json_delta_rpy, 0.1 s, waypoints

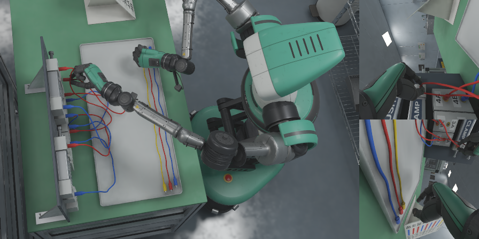R 494 -269 55, 13 -84 -53, 99 12 4, 9, tips 15 30 124, 16 64 125, 6 44 75, -10 40 66, -21 39 60. L 754 -126 179, 85 -19 -49, 0 94 -35, 0, tips 15 -36 124, 16 -56 126, 6 -43 74, -10 -41 66, -22 -39 60. Base. Camera 720 570 1592, -19 -33 -93, -97 20 13

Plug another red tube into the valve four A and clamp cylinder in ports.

{"right": {"position": {"x": 0.4, "y": 0.3, "z": -0.7}, "rotation": {"roll": -0.2, "pitch": 0.2, "yaw": 0.2}, "grip": 0.10, "thumb": {"thumb_x": 0.0, "thumb_y": -0.2, "thumb_z": -0.4}, "index": {"index_x": -0.5, "index_y": 0.4, "index_z": 0.0}, "middle": {"middle_x": -0.1, "middle_y": 0.0, "middle_z": 0.1}, "ring": {"ring_x": -0.1, "ring_y": 0.1, "ring_z": -0.9}, "little": {"little_x": -0.7, "little_y": 0.0, "little_z": -0.7}}, "left": {"position": {"x": 2.0, "y": -0.4, "z": 0.0}, "rotation": {"roll": 0.0, "pitch": 0.2, "yaw": -0.1}, "grip": 0.01, "thumb": {"thumb_x": 0.0, "thumb_y": -5.0, "thumb_z": 0.0}, "index": {"index_x": 1.2, "index_y": 7.9, "index_z": -1.8}, "middle": {"middle_x": 0.0, "middle_y": 0.2, "middle_z": 0.0}, "ring": {"ring_x": 0.0, "ring_y": 0.0, "ring_z": 0.1}, "little": {"little_x": 1.0, "little_y": 0.0, "little_z": -1.0}}, "base": {"forward": 0.5, "left": -0.2, "turn_left": 0.0}}
